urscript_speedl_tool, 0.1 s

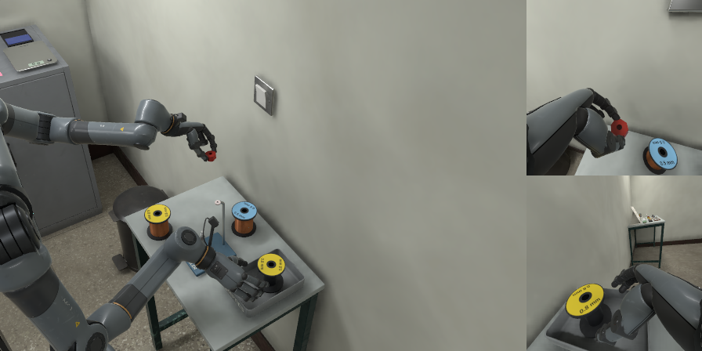R 27 1107 823, 61 69 40, 55 -1 -83, 77, tips 16 0 124, 28 94 125, 6 94 124, -17 94 121. L -119 954 1154, 50 81 -29, -38 -10 -92, 14, tips 17 -26 123, 25 -68 125, 6 -45 63, -14 -43 56. Camera 1184, 3 67 74, 100 -5 0

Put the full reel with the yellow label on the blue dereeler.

speedl(in_tool([0.012, -0.049, -0.147, 0.14, 0.04, -0.12]), a=5) # right
rq_move(47) # right
set_thumb([-0.001, -0.012, 0.000]) # right
set_index([0.004, 0.012, 0.001]) # right
set_middle([0.000, 0.000, 0.000]) # right
set_ring([-0.003, 0.012, 0.001]) # right
speedl(in_tool([0.000, 0.000, 0.000, 0.00, 0.00, 0.00]), a=5) # left
rq_move(255) # left
set_thumb([0.000, 0.000, 0.000]) # left
set_index([0.000, 0.000, 0.000]) # left
set_middle([0.000, 0.000, 0.000]) # left
set_ring([0.000, 0.000, 0.000]) # left
